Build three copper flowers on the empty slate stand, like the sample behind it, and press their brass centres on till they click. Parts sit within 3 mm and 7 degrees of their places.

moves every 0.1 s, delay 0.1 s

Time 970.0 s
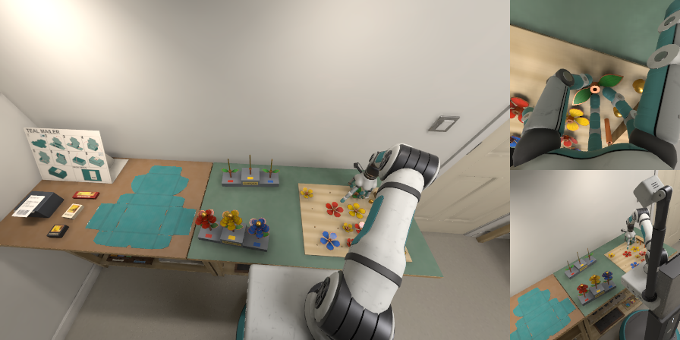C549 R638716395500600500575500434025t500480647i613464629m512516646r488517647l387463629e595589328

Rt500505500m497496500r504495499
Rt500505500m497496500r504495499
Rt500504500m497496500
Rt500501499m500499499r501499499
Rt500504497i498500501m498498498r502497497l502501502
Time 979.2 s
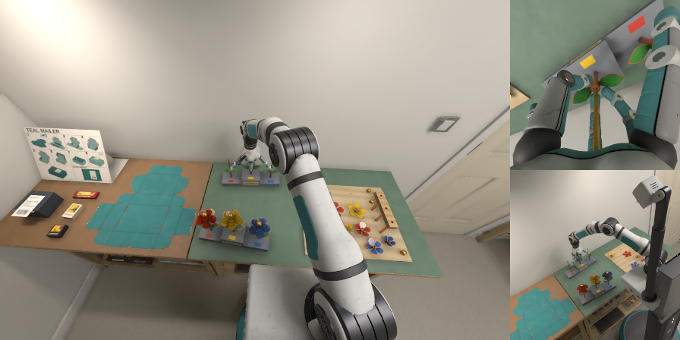C549 R495691419500600500496500600023t500480647i610464632m511516646r489516647l391465633e524579334

Ri503499497l495498496
Rm501500500
Ri503499497
R501495499t500501500i503499498m500501500r500499500
R501487499m499500500
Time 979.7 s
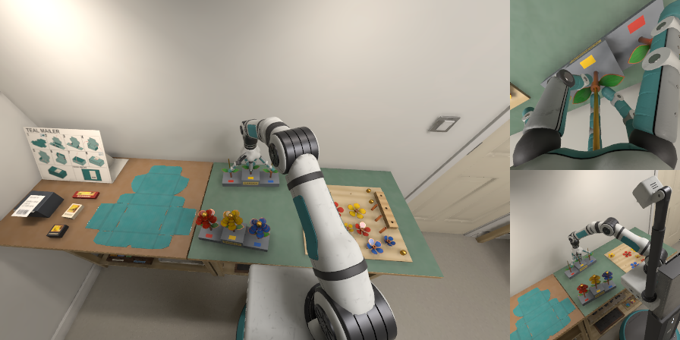C550 R495690419500600500496500600024t500480647i611464631m512516646r488516647l388463629e524579334

R501473499i502499498
R501457498
R501448498i501500499
R502445498
R507451497500502500500
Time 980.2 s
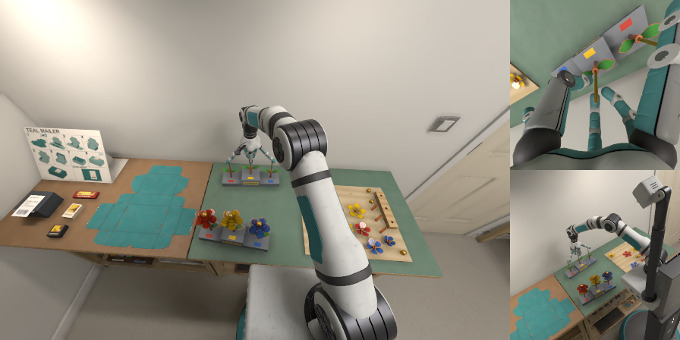C549 R496668419500600500496500600022t500481647i612463629m511516646r489516647l388463630e526568328

R516460494500504500500
R528474491499505500500
R539490488499507500500
R547503485500509500500
R550510483500511500500
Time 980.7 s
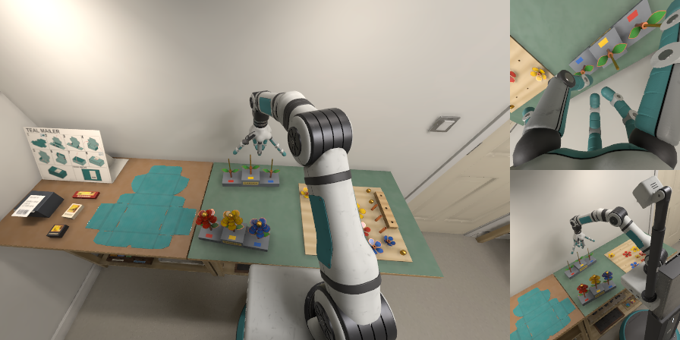C549 R512658414500600500508500600022t500481647i613463629m511516646r489516647l388463630e534557322

R551512483500511500500
R552513483500510500500
R552513483500510500500
R552513483500511500500
R553513483500511500500
